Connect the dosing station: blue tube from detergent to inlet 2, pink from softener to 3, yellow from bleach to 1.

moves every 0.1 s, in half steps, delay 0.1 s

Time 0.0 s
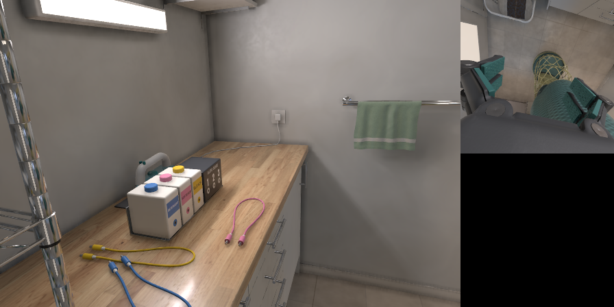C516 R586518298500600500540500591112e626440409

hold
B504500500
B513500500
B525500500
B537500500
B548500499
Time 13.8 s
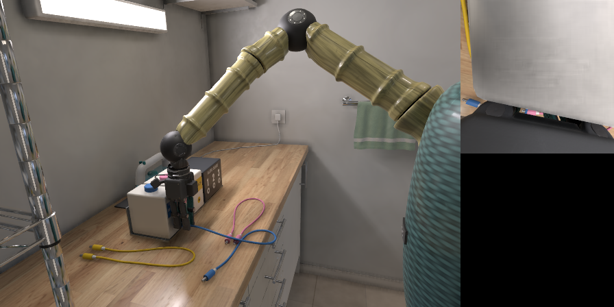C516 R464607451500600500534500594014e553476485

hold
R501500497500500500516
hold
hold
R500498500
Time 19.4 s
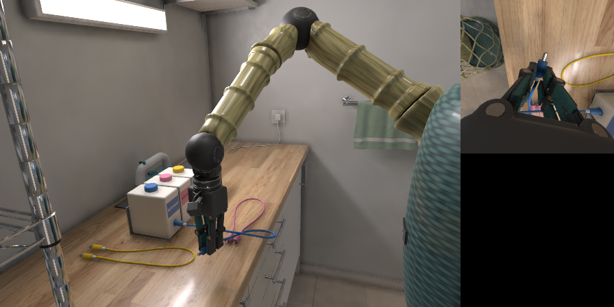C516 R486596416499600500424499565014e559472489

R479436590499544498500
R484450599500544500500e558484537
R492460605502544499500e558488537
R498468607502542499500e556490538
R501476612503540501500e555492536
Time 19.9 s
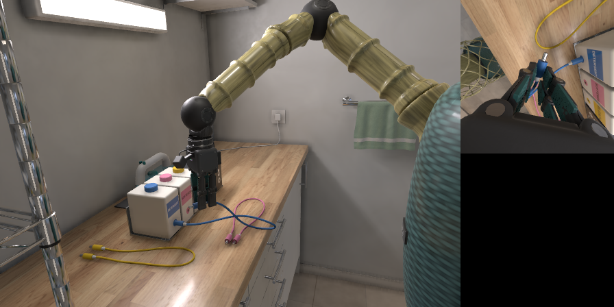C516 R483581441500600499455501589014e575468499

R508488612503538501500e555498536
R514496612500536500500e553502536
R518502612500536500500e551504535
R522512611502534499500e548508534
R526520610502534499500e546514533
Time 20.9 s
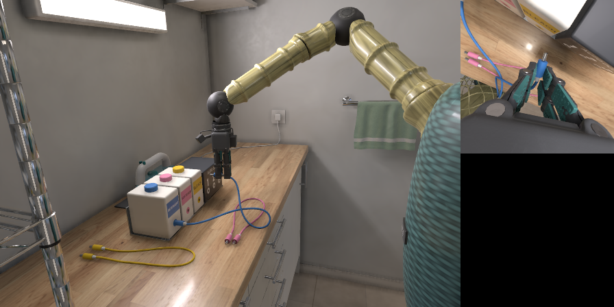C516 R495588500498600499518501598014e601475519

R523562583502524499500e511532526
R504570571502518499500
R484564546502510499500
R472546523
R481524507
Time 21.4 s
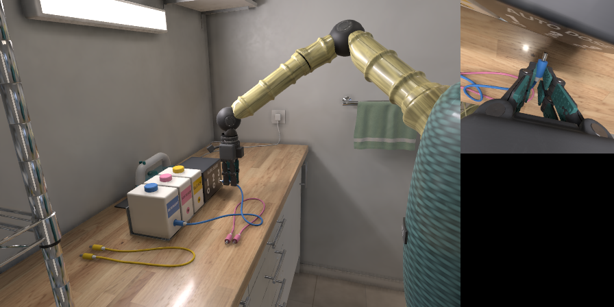C516 R497605518499600500534501594014e598483523

R492508501
R499498498501500502500
R499498498
hold
hold
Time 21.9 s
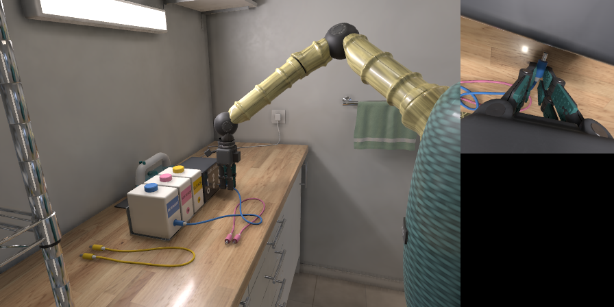C516 R495607519498600500534500594014e597484523

hold
hold
hold
R499498498
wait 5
R496500499499500498500
R491500499
R484500502
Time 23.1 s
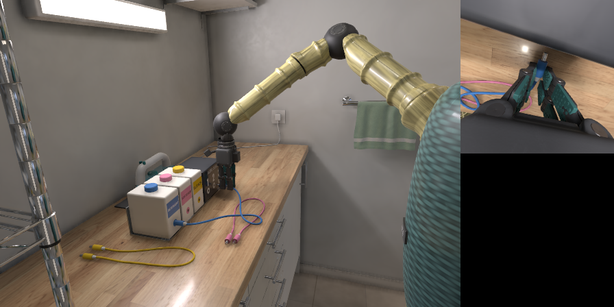C516 R495607519499600500534500594014e595484523

R480498505
R486498503
hold
hold
hold
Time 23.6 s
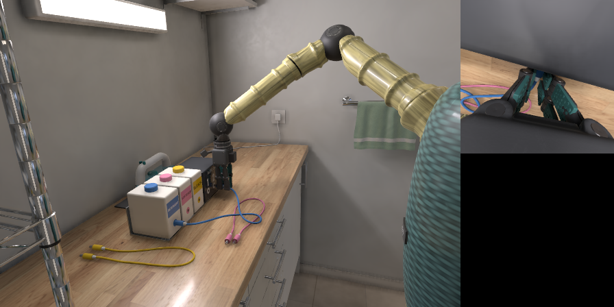C516 R492607520500600500534500594014e593485522

R491496503e497506503
R485496505e492510503
R479496505e489508500
R480496505
R482498504
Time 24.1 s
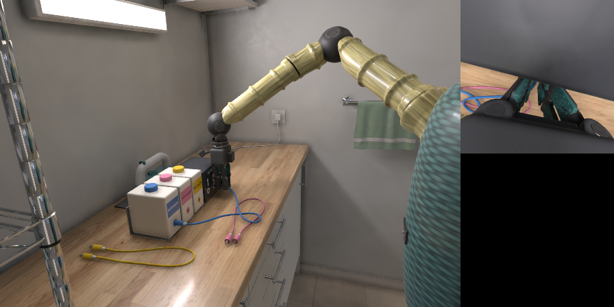C516 R490607520501600500534500594014e591486523

hold
hold
R496498501
R502498499
hold
hold
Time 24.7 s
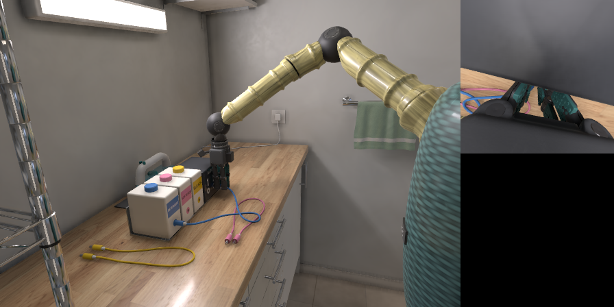C516 R490607521500600500534500594014e592486523

R501496497
R503496497
hold
R505496496
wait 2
R501498497
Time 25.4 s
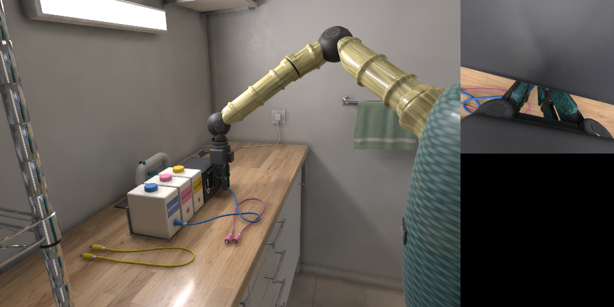C516 R490607521499600500534500594014e592486523

hold
hold
hold
R499498498
hold
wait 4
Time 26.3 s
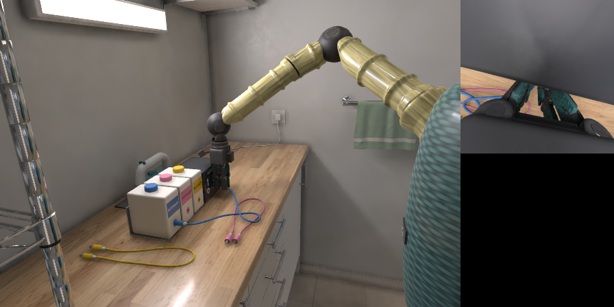C516 R490607521499600500534500594014e592486522

hold
hold
R499498498500500500516
hold
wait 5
R508480497500500500516
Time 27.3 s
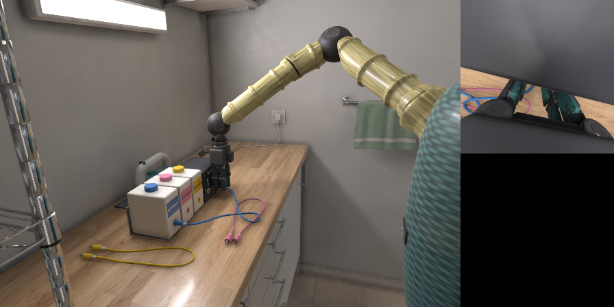C516 R489607520499600500534500594030e592486522

R518462491499498498500
R537454472500488500500
R552460448502476499500e551472501
R547472422502454499500e541482502
R532488404499436498500e517492500
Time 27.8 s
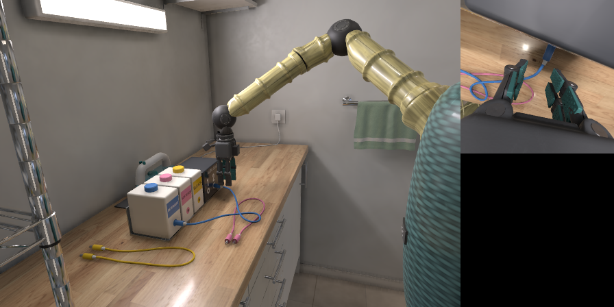C516 R498598513499600500522500598047e602480522

R520498395499428498500e499498498
R516500395499426498500e490500497
R518500394499424498500e486502496
R518500394499424498500e482502496
R516500395498424501500e476502493
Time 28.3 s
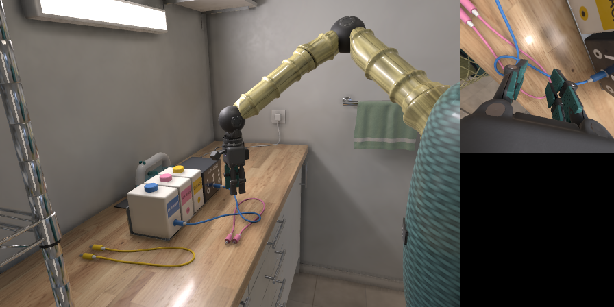C516 R504597485500600501455499590046e599479521

R516502395498426501500e471502491
R515512399499428498500e464506489
R514522408499434498500e456512488
R509540435498454501500
R504548464498476501500
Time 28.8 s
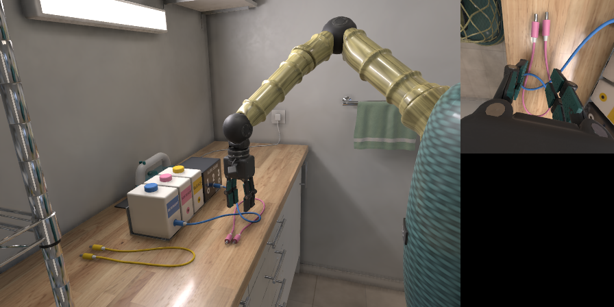C516 R507601459500600501410500545046e589480518

R504538488
R501516497
R500502500498500501500
R499500498
hold
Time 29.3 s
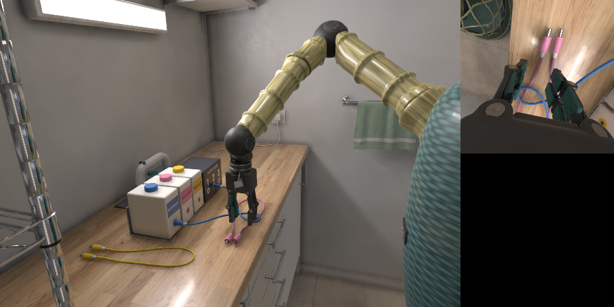C516 R508607457500600500408500538047e586482518

hold
R508514499500500500492
R516530498500498500500e494514506
R508540499e484520503
R494538500e476518498
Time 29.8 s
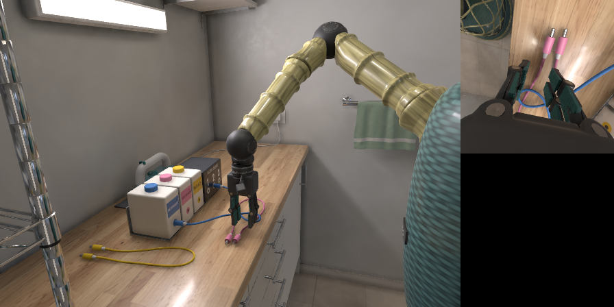C516 R510611457500600500407500538039e585485518

R483524493e474512492
R481506488e477504489
R488500489e487500492
R498500494e494498496
Re500500500
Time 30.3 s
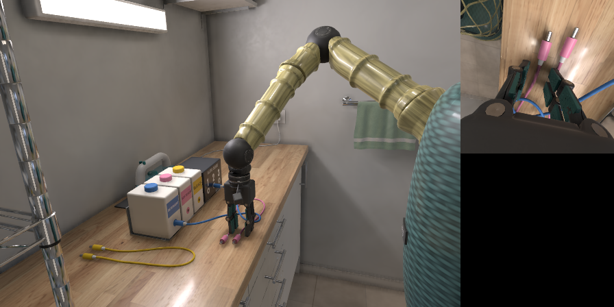C516 R506616455500600500407500538038e580486516

hold
hold
hold
R495502487500498500492
R493504473
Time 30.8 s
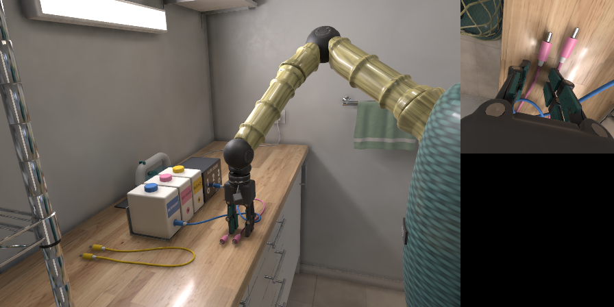C516 R506616455500600500407500538038e579486516

R491504467
R491502469500498500500e476502485
R496502482500498500500
R498500494
hold
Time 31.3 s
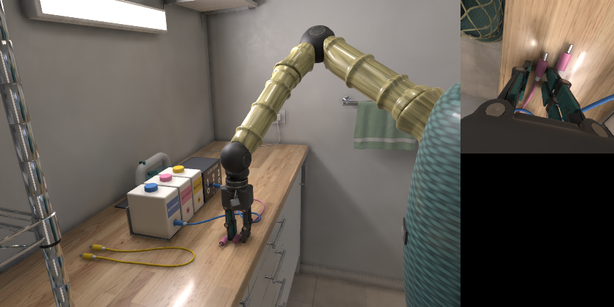C516 R505617449500600500407500536031e574486513

hold
R500500500500500500470
hold
hold
hold
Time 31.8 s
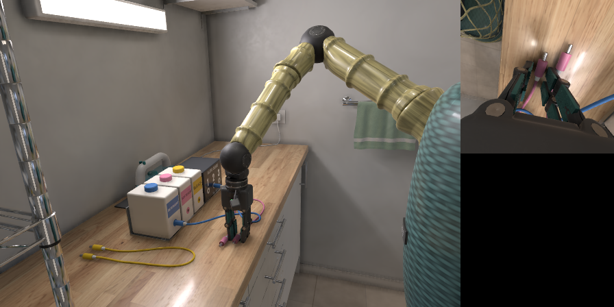C516 R504616449500600500407500536015e574486513

hold
hold
R501480497
R499458498
R495432493500506500500e529472498
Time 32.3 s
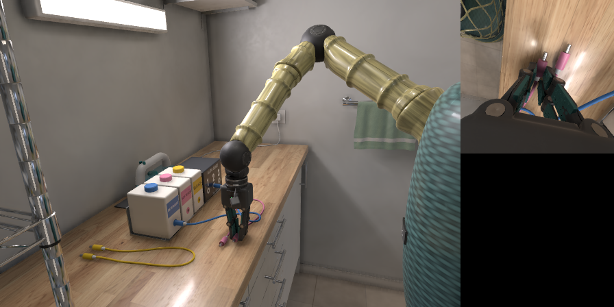C516 R504612449500600500407500536014e576483513

R490418484500516500500e525466491
R474436469500536500500e495460468
R458466453499554498500e462464446
R452492460499566498500e452474443
R454498478500570500500e462476452
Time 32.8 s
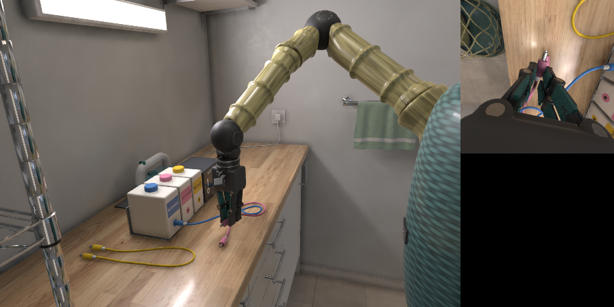C516 R496599440500600500427500568014e573474503

R462498505499572503500e477480466
R468498524499570503500e491482474
R472500540499570503500e500484483
R474500554500570500500e504484488
R479502567500570500500e508488493
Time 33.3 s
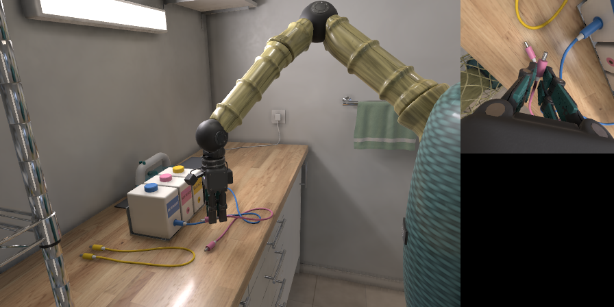C516 R488599448499600499485500599014e571470497

R482508574501566502500e508492497
R476516576501560502500
R468524571502550499500
R461530552502530499500e474522499
R461528529503512501500e473528501
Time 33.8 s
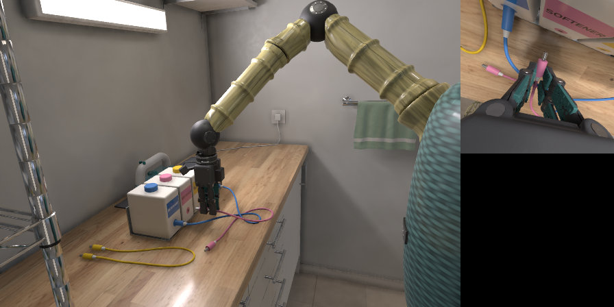C516 R480604466499600500533500595014e569471497

R477518512e481518500
R491506503e491506499
R497500499e497500499
Re497500499
hold
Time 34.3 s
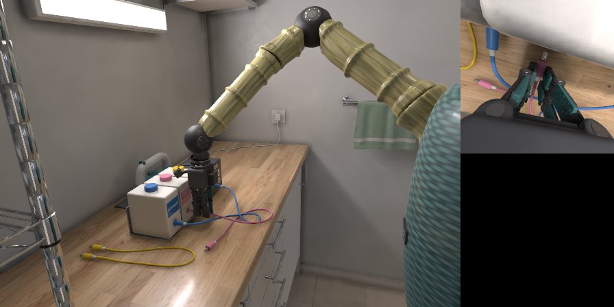C516 R477607468498600501534500594014e566474497

hold
hold
hold
R498500501499500498500
R493500505499500496500
R486500507
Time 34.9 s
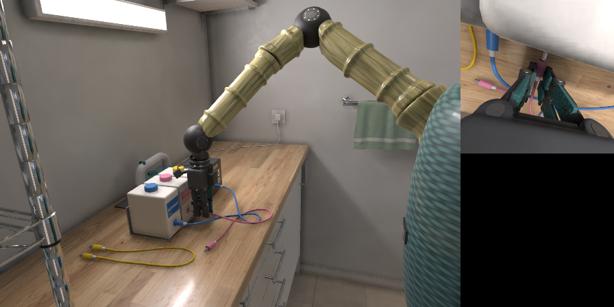C516 R476607468500600500534500594014e565475497

R481498507
R486498503
hold
hold
R490500501
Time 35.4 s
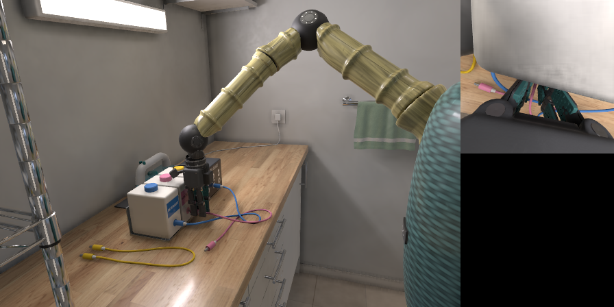C516 R474607469500600500534500594014e564476497

R484500503
R479500505
R479500507
R481500507
hold
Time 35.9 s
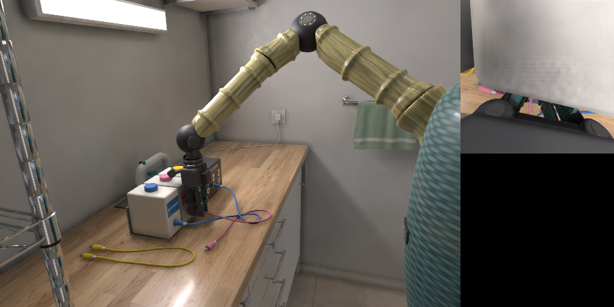C516 R472607470502600500534500594014e563477497

R487500505
hold
hold
R496500501
R501498497
hold
